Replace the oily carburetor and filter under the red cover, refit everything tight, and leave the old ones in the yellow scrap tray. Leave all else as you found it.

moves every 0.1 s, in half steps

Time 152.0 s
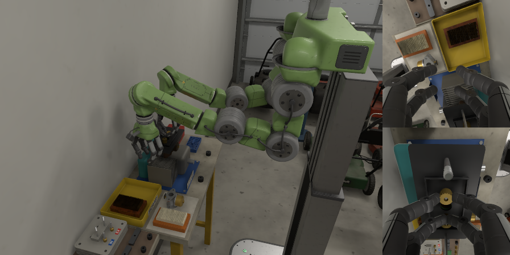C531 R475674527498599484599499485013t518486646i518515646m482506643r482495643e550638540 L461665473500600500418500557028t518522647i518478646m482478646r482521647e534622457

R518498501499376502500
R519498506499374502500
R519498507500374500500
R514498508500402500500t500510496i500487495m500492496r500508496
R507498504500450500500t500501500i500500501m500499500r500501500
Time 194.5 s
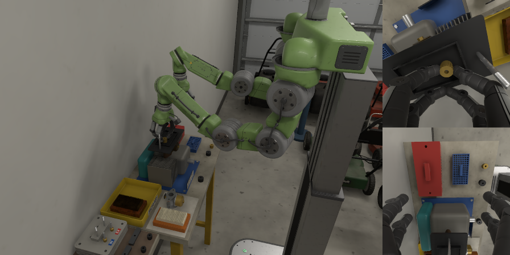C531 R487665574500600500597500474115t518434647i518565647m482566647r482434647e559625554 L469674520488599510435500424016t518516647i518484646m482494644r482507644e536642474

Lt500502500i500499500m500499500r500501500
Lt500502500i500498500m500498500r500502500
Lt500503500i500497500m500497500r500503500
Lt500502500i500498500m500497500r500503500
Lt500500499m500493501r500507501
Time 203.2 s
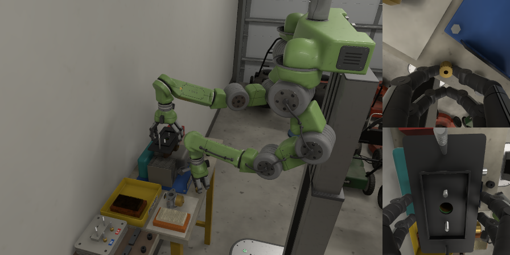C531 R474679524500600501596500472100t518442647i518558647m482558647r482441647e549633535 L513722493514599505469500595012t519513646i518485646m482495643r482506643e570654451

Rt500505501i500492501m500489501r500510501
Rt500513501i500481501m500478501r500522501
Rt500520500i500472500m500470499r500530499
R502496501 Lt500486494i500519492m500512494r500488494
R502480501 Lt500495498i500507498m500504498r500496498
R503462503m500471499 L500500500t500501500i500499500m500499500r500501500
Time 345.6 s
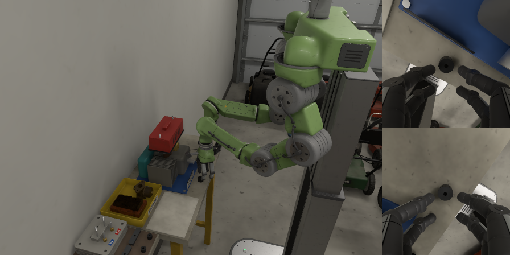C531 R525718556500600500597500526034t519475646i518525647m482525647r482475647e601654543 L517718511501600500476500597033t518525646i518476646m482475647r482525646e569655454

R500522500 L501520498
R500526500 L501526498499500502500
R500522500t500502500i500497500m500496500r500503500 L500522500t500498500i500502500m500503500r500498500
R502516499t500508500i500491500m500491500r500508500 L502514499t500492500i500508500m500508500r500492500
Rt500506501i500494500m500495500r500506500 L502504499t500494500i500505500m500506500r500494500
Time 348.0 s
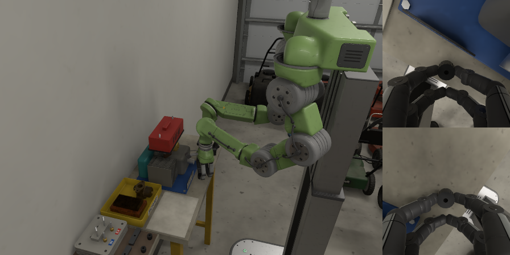C531 R523718556500600501597500524018t519483646i518517646m482505642r482494642e599655543 L517718511500600500474500597018t518517646i518483646m482494642r482506642e569655454

R458424515500514500500 L489430503500482500500
R447414518500518500500 L479416507500466500500
R446412516500518500500e460482507 L471402508500452500500e475462522
R447408510500520500500e438466513 L466394509500444500500e483474516
R446406505500520500500 L465392507500444500500
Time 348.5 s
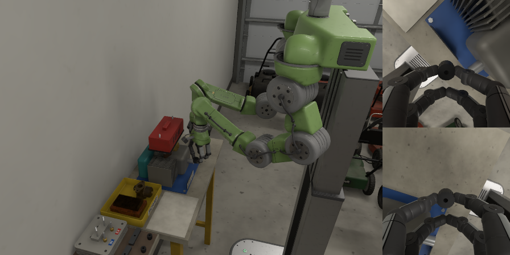C531 R510698560499600500600501510018t519483646i518517646m482505642r482494642e586648545 L510697512499600501445499584018t518517646i518483646m482494642r482506642e564648458

R450406500500520500500 L467392507499446498500
R451406496500520500500 L465390507499444498500
R453406491500520500500 L463392506498440499500
R452404484500520500500 L460396503500436500500
R456404481500520500500 L454416499500428500500
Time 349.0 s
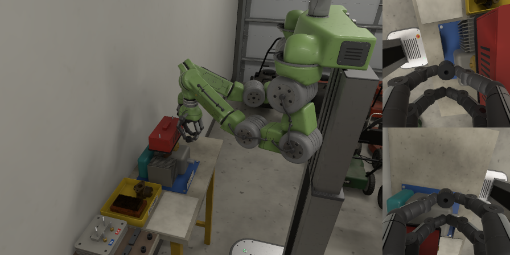C531 R496672558500600500599500490018t519483646i518517646m482505642r482494642e570634547 L499667514500600501408500539018t518517646i518483646m482494642r482506642e555634466

R455406477500520500500 L451436496500422500500
R452416465500522500500 L449450496500418500500
R449430452500524500500 L448458493500416500500
R447456437499528502500e447460481 L446468491500412500500e474480509
R450480429499528502500 L449476490500412500500
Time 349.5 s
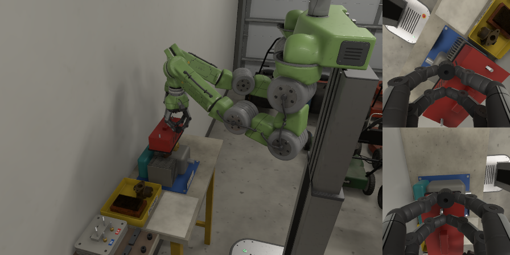C531 R484655548500600500596500471018t519483646i518517646m482505642r482494642e556619544 L487656513500600500404500472018t518517646i518483646m482494642r482506642e545622470

R463498440499522502500 L448484485500412500500
R479504458499514502500 L447490483499414502500
R493506479499508502500 L450496479499414502500
L452496478499412502500
L453498476500414500500
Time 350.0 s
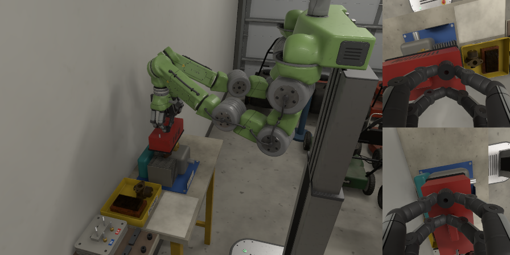C531 R478656539499600500591501459018t519483646i518517646m482505642r482494642e551620541 L471654508500600500459500409018t518517646i518483646m482494642r482506642e535619472

L455498477500420500500
L466502480499440502500
L481504488501464502500
L493504494501482502500
hold
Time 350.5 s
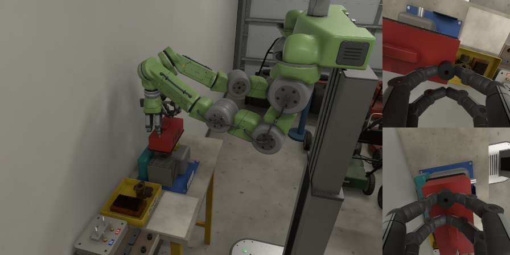C531 R478656539499600500591501459018t519483646i518517646m482505642r482494642e551620541 L464655504500600500496500400018t518517646i518483646m482494642r482506642e529621471

L504498499
Re500478500
Re500478500
Re500478500
hold
hold
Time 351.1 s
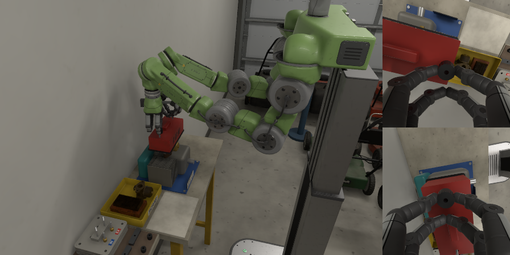C531 R478656539499600500591501459018t519483646i518517646m482505642r482494642e551620541 L464655504500600500497500400018t518517646i518483646m482494642r482506642e529621471

R504500501501500498500 L504500499
R503504503 L504504499
R503506503 L502508501499500498500e496500501
R502508501 L502510501e496498501
R502510499e498500501 L502510499500500500500
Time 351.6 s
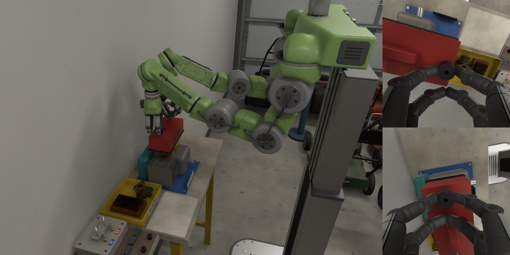C531 R478657540500600501591500459018t519483646i518517646m482505642r482494642e551620541 L465657504501600500497500400018t518517646i518483646m482494642r482506642e529621471

R502512499498500499500e499500502 L502510499
R504510499e501498502 L502508499
R504510501 L504510499
R502506501 L504506499
R502502499 L502504499
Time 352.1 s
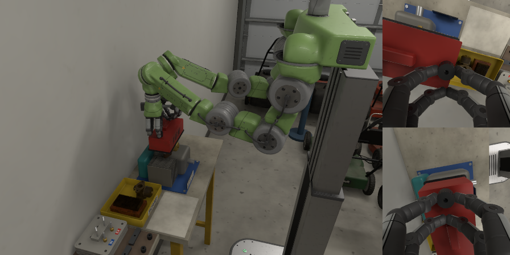C531 R478660539501600500591499459018t519483646i518517646m482505642r482494642e552621541 L465660504500600500497500400018t518517646i518483646m482494642r482506642e529623471

hold
hold
L504498499
hold
hold
R504500499 L506498500
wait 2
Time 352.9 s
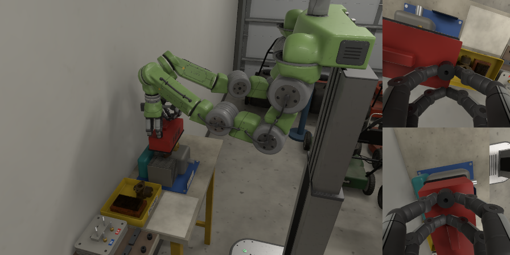C531 R478660539501600500591499459018t519483646i518517646m482505642r482494642e552621541 L465660504500600500497500400018t518517646i518483646m482494642r482506642e529624471

R499496504500548500500 L507496506500548500500
R493496509500596500500 L509496513500596500500
R492496512502620501500 L512496516500620500500
R496496515502622501500 L517496513500624500500
R499496516500622500500 L519496512502624501500
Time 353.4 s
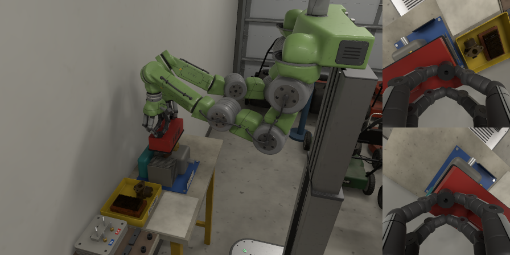C531 R476660542501600500528500404018t518483646i518517646m482505642r482494642e549624542 L466660508500600500422500437018t518517646i518482646m482494642r482506642e531620472

R503496518500622500500 L523496509502624501500
R508496517502622501500 L524496503500624500500
R510496517502620501500 L525496499500622500500
R515496515500622500500 L524496495500622500500t500483493i500522491e510496495
R517496513500622500500 L523496492500622500500e507506496
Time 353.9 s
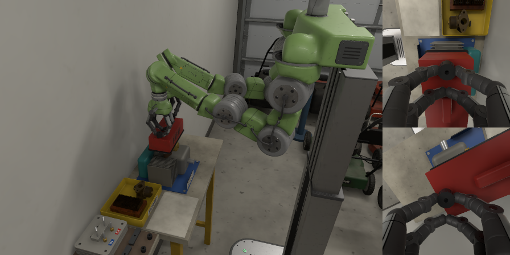C531 R477660547500600500428500430018t518483646i518517646m482505642r482494642e549625544 L471660508500600500408500540018t518518646i518483646m482494642r482506642e536616470

R520496510500622500500 L520496487500622500500e505510495
R523496507502622501500 L517496484500622500500e506508493
R524496503502622501500 L513496483500622500500e504506493
R523496498500620500500 L510496480500622500500e502504492
R523496494500620500500 L506496479500622500500e500506494
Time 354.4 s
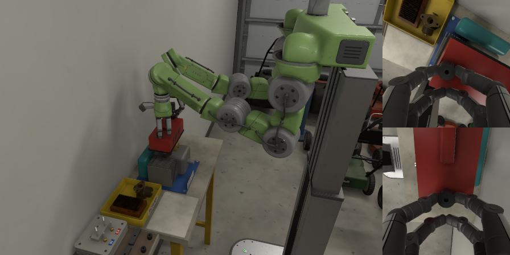C531 R481660548500600500402500520018t519483646i518517647m482505642r482494642e553625544 L473660505500600500482500598018t518517646i518483646m482494642r482506642e539618468

R521496492500614500500t500512495i500481492m500491496r500509496 L504496480500614500500t500487494i500517493m500508496r500492496
R514496494500574500500t500504499i500493498m500497499r500503499 L503498488500574500500t500495498i500506498m500503499r500497499e497498497
R509496496500530500500t500499500i500501500m500501500r500499500 L504496495500530500500t500501500i500499500m500499500r500501500
Rt500499500i500501500r500499500 Lt500501500i500499500m500499500r500501500
Rt500498500i500501500m500502500r500498500 L504498499t500502500i500498500m500498500r500502500
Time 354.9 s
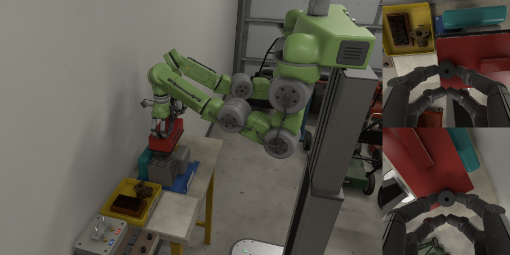C531 R483660547500600501427500569023t519482646i518520647m482507643r482492643e556625544 L473660503501600500536500593023t518519646i518481646m482493642r482507642e539618467

Rt500498500i500501500m500502500r500498500 Lt500502500i500498500m500498500r500502500
Rt500497500i500502500m500503500r500497500e501474502 Lt500503500i500497500m500497500r500503500
Rt500499500i500502500e501474502 Lt500501500i500498500m500498500
Li500499500m500493502r500507502
Rm500507502r500494502e502474499 Lm500491503r500509503
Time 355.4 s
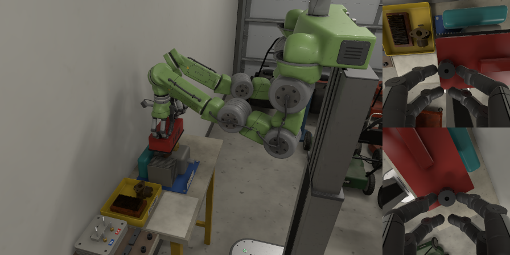C531 R483660547500600500427500568027t519479646i518523647m482510643r482489643e555625544 L473660503501600500536500593027t518522646i518478646m482487643r482513643e539618467

R500498500t500499500i500500499m500510503r500492503 L501498498m500491503r500509503
Rm500510503r500491503 Lt500501500m500493502r500507502
Rm500507502
Rm500504501r500496501 Li500499500m500497501r500503501
hold
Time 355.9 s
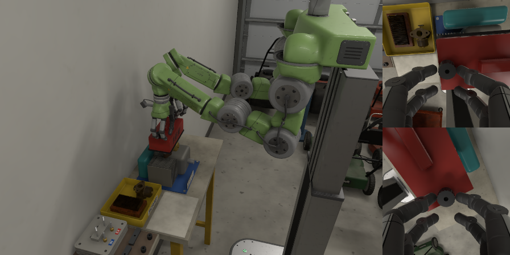C531 R483660547500600500427500568028t519478646i518522646m482521646r482479646e555625544 L473660502501600500536500593029t518522646i518478647m482479646r482521646e538618467

R500496500500474500500t500499500 L503496505499474502500r500501501
R493490504498428499500 L503492511499428502500
R486486506500392500500r500499500 L501486517500392500500
R484486506500378500500 L499484518500378500500
R483488501500376500500m500501500e491482502 L495488517500378500500e485492515
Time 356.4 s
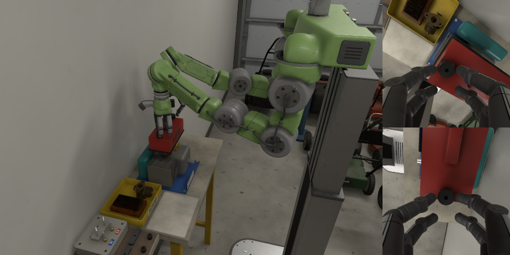C531 R480658548501600500400501510029t519478646i518522646m482521646r482478646e553620544 L473658506500600500472500596029t518522646i518477647m482478646r482522647e536620469

R484492498500378500500e489494501 L491494516500378500500e487484511
R486496492500378500500e488502499 L490496512500378500500e487484509
R487498486498378499500e488504499 L490500507500376500500e485488508
R490498485498378499500e488504499 L486498504500376500500e485486508
R492498483500376500500e490504497 L485498502500376500500e483490508
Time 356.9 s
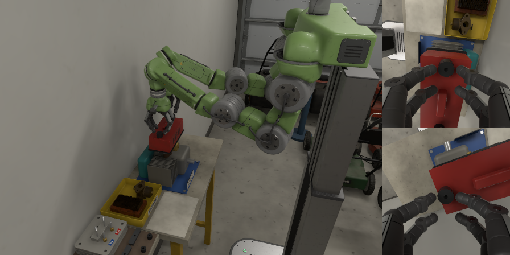C531 R476657545501600500455500411029t519478646i518522646m482522646r482478646e549619544 L469657509501600500400501508029t518523646i518477647m482478646r482522647e534616471

R497498482500376500500e491504495 L484498498499378502500e484496506
R502498480500378500500e493504496 L485498494499378502500e484500504
R506498481500378500500e495502496 L486498490500378500500e485500500
R509498482500378500500e497502497 L489498487500378500500e486498498
R513500483500378500500e499504496 L492498483500378500500e491498495
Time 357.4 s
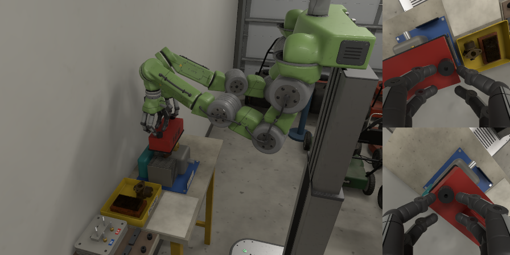C531 R476657541501600500559500419029t519478646i518522646m482522646r482478646e549619542 L465657507501600500447500415029t518522646i518477647m482478646r482522647e531616472

R516500486500378500500e501504498 L495498482500376500500e493500494
R520498489499376502500e502504499 L499498481500376500500e498502493
R521498493498378501500e506506500 L504498480498378499500e500502492
R523498498500378500500e504506499 L509498482498378499500e504502493
R522498502500378500500e504506499 L511500484500378500500e509502492
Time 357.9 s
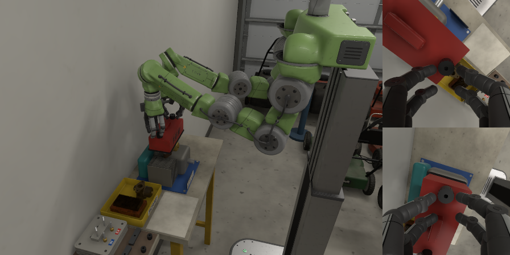C531 R480657539501600500599499515029t519478646i518522646m482522646r482478646e552621541 L465657502501600500551500414029t518522646i518477647m482478646r482522647e531616469

R521500506500376500500 L515502485499378502500e509510492
R518504509498376499500e510496503 L518504488498378499500e510514495
R517508513498378499500 L521508492500376500500e510518495
R513510514500378500500e507500504 L520510495500376500500e509520496
R508508517499378502500t500504500i500496500m500496500r500504500 L519508499500378500500t500496500i500505500m500505500r500495500e508524500
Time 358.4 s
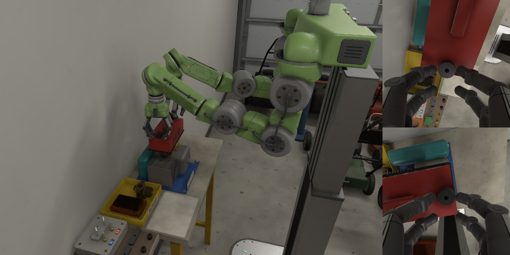C531 R484658542501600500542500591029t519478646i518522646m482522646r482478646e557621542 L469658500500600500600500496029t518522646i518477647m482478646r482522647e535620467

R505510518500378500500 L520508504498378499500
R504506516500402500500t500504500i500496500m500496500r500504500 L517506505500404500500t500496500i500505500r500495500
R504502507500450500500t500504500i500496500m500496500r500504500 L510504503500450500500t500501500i500505500m500505500r500495500
R503500497500512500500t500499500i500501500m500496500r500504500 L501500498500512500500t500497499i500504499m500503499r500496499
R501500488500572500500m500496500r500504500e497496497 L491498495500572500500t500491497i500513495m500512495r500488495e496496501
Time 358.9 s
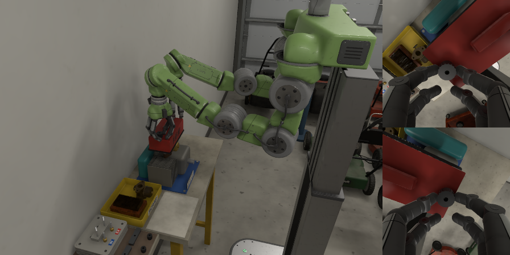C531 R484660544501600500490500599023t519481647i518520647m482516646r482484646e558619543 L471660500500600500588500547021t518520646i518482647m482486646r482514646e536624468

R501500482500608500500t500506498i500491497m500493498r500507498 L487498494500610500500t500484494i500521491m500519491r500481491
R499498481500622500500t500514495i500481493m500485493r500515493 L484498498500622500500t500483493i500524489m500520490r500480490
R494498484502624501500t500518493i500474489m500479490r500521490 L483498501500622500500t500482493i500525489m500514494r500486493
R490498485502622501500m500484492r500516492 L484498504502622501500
R487498488500622500500t500518493i500475489 L487498509502622501500i500524489
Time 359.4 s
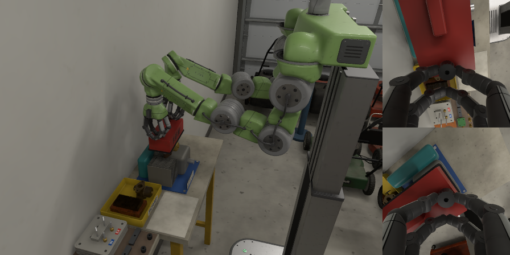C531 R482660540501600500583499556019t519483646i518517646m482506642r482495642e555622541 L466660501501600500583500444018t519518646i518484646m482495642r482506642e533620468

R486498492500622500500 L488498511500622500500
R485498496500622500500 L492498514500622500500
R485498500502622501500 L496498515502622501500
R486498504502624501500 L499498516502624501500e495490509
R486498506500624500500 L503498518502622501500e495498511
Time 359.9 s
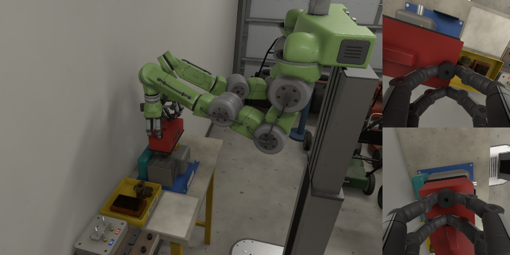C531 R478660539501600500593499462019t519483646i518517646m482506642r482495642e550625541 L464660504501600500499500400018t519517646i518483646m482495642r482506642e531614470

R489498509500622500500 L508498517500622500500e497500510
R492498512500622500500 L511498513500622500500e502500509
R494498515502622501500 L513498512502622501500e505502505
R498498516502624501500 L518498509502622501500e507504504
R503498518500624500500 L519498506500624500500e508504502
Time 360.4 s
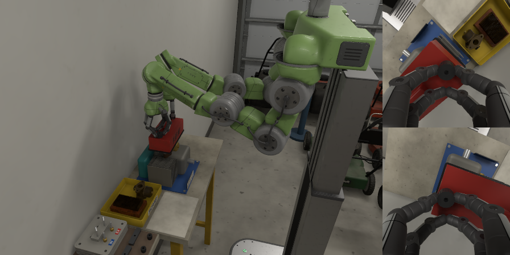C531 R475660544501600500498500400018t519483646i518517646m482506642r482495642e547625542 L467660509500600500407500464018t519517646i518483646m482495642r482506642e533615471

R506498516500624500500 L520498502500624500500e508506500
R510498515500622500500 L520498497500624500500e511506497
R515498515502622501500 L521498493502622501500e512508495
R516498511502624501500 L517498490500622500500e510508493
R519498507500624500500 L516498486500622500500e509510492
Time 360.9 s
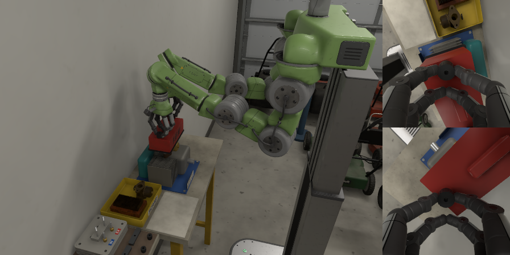C531 R477660547500600500416501446018t519483646i518517646m482506642r482495642e549625544 L471660508500600500418500558018t519517646i518483647m482495642r482506642e536616470

R520498504500622500500 L513498483500624500500e507510491
R521498500500622500500 L509498482500624500500e505508491
R520498495500624500500 L506498481500624500500e502506492
R519498491500624500500 L502498480500622500500e500504492
R515498492500596500500t500509496i500487495m500494497r500506497 L501498484500596500500t500492497i500514495m500507497r500493497e497504495
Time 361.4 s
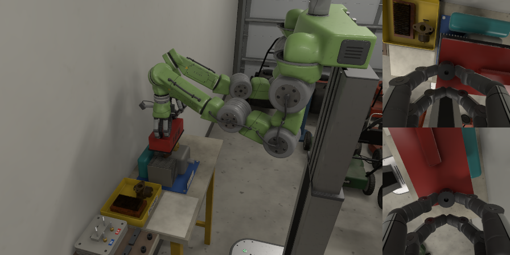C531 R482660547500600500419500558019t519483646i518518646m482506642r482495642e554625544 L473660503500600500523500597018t519517646i518483647m482495642r482506642e538618468

R507498496500550500500t500499500i500499500m500499500r500501500 L500498492500552500500t500499500i500500501m500501500r500499500
Ri500501500m500501500r500499500 L501498496t500501500i500499500m500499500r500501500
Rt500499500i500502500m500501500r500499500 Lt500501500i500498500m500498500r500501500
R502500499500500500500t500499500i500502500m500502500r500498500 Lt500501499i500498499r500502499
Rt500498500i500502500m500502500r500497500 Lt500502500i500497500m500498500r500502500
Rt500497500i500503500m500503500r500497500 L502500499t500503500i500497500m500497500r500503500
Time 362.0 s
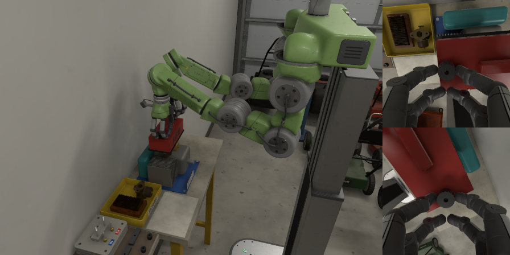C531 R483660547500600500427500568025t519480647i518520647m482508643r482492643e555625544 L473660503500600500536500593025t519520646i518480647m482492643r482509643e538619467

R502498501500494500500i500501500 L502500499500494500500m500496501r500504501
R499492504500456500500t500499500m500508502r500492502 L505494505500456500500t500501500m500491502r500509502
R492486506500410500500m500510503r500490503 L504488514500410500500m500490503r500509503
R486484506500384500500m500509503r500491503 L503484520500384500500m500491503r500508503
R482486503500378500500m500506502r500494502e489482501 L499486518500378500500r500505502e486496513
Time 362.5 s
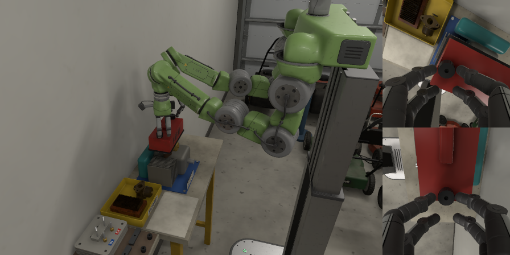C531 R480658548501600500401501512028t519477647i518522647m482519646r482481646e553621544 L473658506501600500474500597029t519522647i518478647m482481646r482519646e537620469

R484490499500378500500i500501500r500496501e487496501 L495490517500378500500m500497501r500503501e488488511
R485494494500378500500m500502501e487502501 L492494512500378500500m500498500r500502500e488486511
R486498490500378500500e488502499 L489498509500378500500e487488511
R489498488500376500500m500501500e488502499 L486498506499376502500r500501500e485488508
R492498485498376499500e490504499 L484498504499376502500e483490508
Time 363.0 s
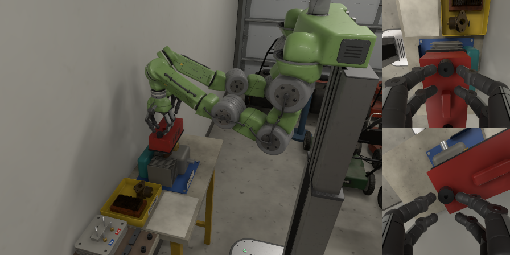C531 R476657546500600500444500417029t519477647i518523647m482522647r482478646e550620544 L470657509500600500402500521029t519522647i518478647m482478647r482522646e534617471

R495498482498378499500e490504499 L485498500500378500500e484492506
R497498480500378500500e492502498 L485498496500376500500e482494503
R502498480500378500500e497500495 L486498492500376500500e483498501
R507498481500376500500 L489498488500378500500e485502500
R511498482500376500500e503490497 L492498485500378500500e488502499
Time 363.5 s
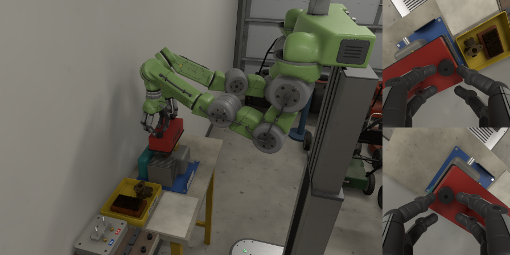C531 R476657542501600500538500408029t519477647i518523647m482522646r482478646e549619542 L466657507501600500428501430029t519522647i518478647m482478647r482522646e531616472

R515498484499378502500e501500496 L494498484499378502500e493500496
R518500487500378500500e503510497 L497500482498378499500e495500495
R521498492500378500500e501508498 L501498482500376500500e498498493
R520498495500378500500e502508499 L504500480500376500500e503500490
R521498500498376499500e504508499 L509500482500378500500e507502491
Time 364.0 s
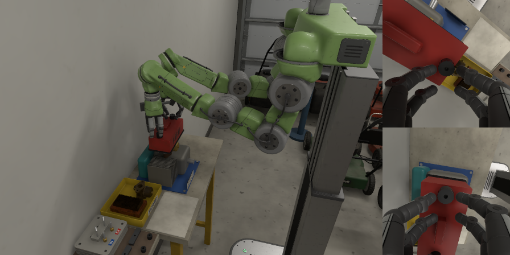C531 R480657539501600500600499502029t519477647i518523647m482522646r482478646e552621541 L465657503500600500539500408029t519522647i518478647m482478647r482522646e531616470

R522498502498376501500e501506502 L513498483500378500500e507506491
R521502508498376501500e507508504 L516502486498376499500e508510494
R518506511499378502500 L518506488498376499500e508516494
R515508513500378500500e508500502 L520506495500378500500e509518496
R513510514500376500500t500503500i500498500m500498500r500501500 L520508497500378500500t500498500i500503500m500502500r500498500e509522496
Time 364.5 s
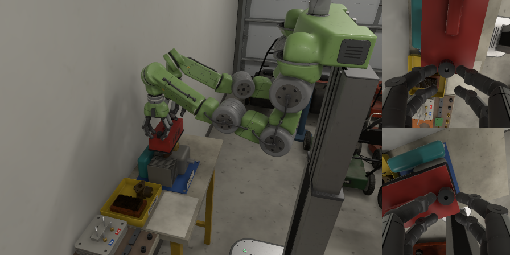C531 R484658541501600500544500590029t519478647i518523647m482522646r482478646e556622542 L469659500500600500600500493029t519522647i518478647m482478647r482522646e534619467

R508508517500376500500t500506500i500495500m500495500r500504500 L520508502500378500500t500495500i500506500m500505500r500495500
R505508518500382500500i500495500 L520508504498382499500t500495500
R502504513500422500500t500506500i500495500m500495500r500504500 L513506504498422499500t500495500i500506500m500505500r500495500
R503502505500474500500t500500499i500500499m500495500r500504500 L506502502500474500500t500501500i500501499m500505500r500495500
R502500494500538500500r500504500e501488498 L497500497500538500500t500493497i500510496m500508497r500493497e498504501
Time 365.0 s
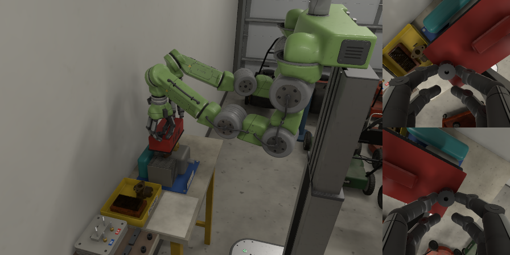C531 R484660544501600500481500598022t519481647i518519647m482515646r482483646e558620543 L471660501500600500584500554022t518519647i518481647m482485647r482515646e536625468

R502500486500590500500t500505499i500496499r500502500 L489500495500590500500t500487495i500519492m500515493r500485493
R499500481502616501500t500512497i500486496m500490496r500510496 L485500496500616500500t500482492i500526488m500521489r500479489
R497500482502622501500t500518493i500477491m500482491r500518491 L484500499500622500500m500515492r500484492
R492500485500624500500t500520491i500473488m500480489r500520490 L484498504500622500500t500482492i500526488m500512494
R489500487500624500500i500473488m500486492r500514493 L486498506502622501500t500482493
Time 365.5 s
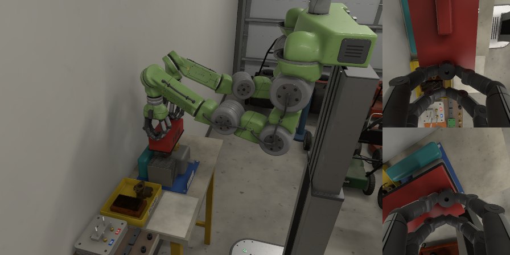C531 R483660540501600500575500566019t519484647i518518646m482505642r482494642e556622542 L467660500501600500590499456018t519517646i518483646m482494642r482505642e533621468

R488498490500622500500t500519492m500487494 L487498511502622501500
R487498494500622500500 L490498514500622500500
R486498498500622500500 L496498515500622500500
R485498502502622501500 L498498516502622501500
R486498506502622501500 L501498517502622501500e495490509
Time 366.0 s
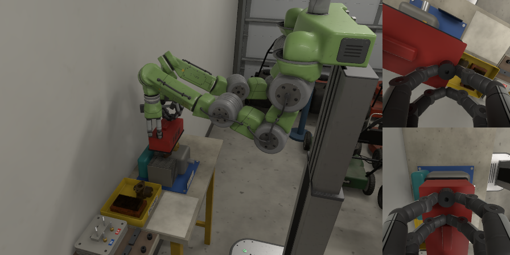C531 R478660539501600500593500464018t519483647i518518646m482505642r482494642e551625541 L464660504501600500501500400018t519517646i518483646m482494642r482505642e531615470

R489498509500624500500 L506498516501622502500e495500509
R490498512500624500500 L510498515500622500500e499502510
R494498515500624500500 L513498514500624500500e502498507
R498498516500622500500 L516498511500624500500e505500505
R501498517500622500500 L519498507502622501500e508504502
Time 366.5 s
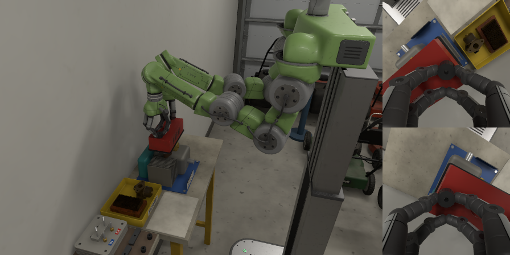C531 R475660543501600500522500402018t518483647i518518646m482505642r482494642e547625542 L466660508501600500418500443018t519517646i518483646m482494642r482505642e532614471

R506498516502622501500 L520498504502622501500e508508500
R508498515502622501500 L521498500500624500500e509508498
R513498514500624500500 L520498495500624500500e509508496
R515498513500624500500 L519498491500624500500e510506495
R518500509500624500500 L518498488500622500500e510508493
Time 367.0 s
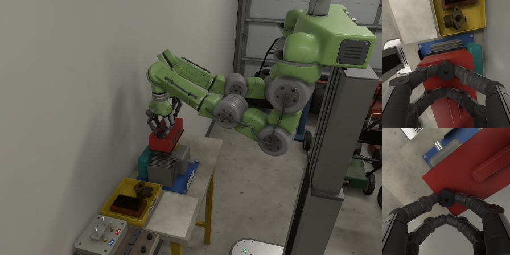C531 R477660547501600500417501445018t518483647i518518646m482505642r482494642e549625544 L471660508500600500418500557018t519517646i518483647m482494642r482505642e536616470

R519498506502622501500 L515498485500622500500e509510492
R520498502500622500500 L511498482500622500500e507508491
R520500497500622500500 L508498479501624498500e505508491
R521498493500624500500 L504498480500624500500e500506492
R517498490500618500500t500516494i500479492m500490495r500510496 L499498481500618500500t500486495i501521492m500510496r500490496
